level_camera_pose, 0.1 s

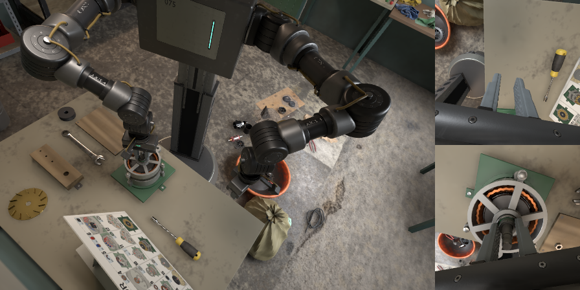R -128 835 491, 0 100 -1, -99 0 10, 25. L 205 741 335, -1 100 0, -70 -1 -71, 22. Base. Camera 973, 15 81 56, 98 -18 0
R468709373500600499401500510025 L551685334499600500430499429022 B500500500

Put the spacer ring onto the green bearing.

R468709373500600499401500510035
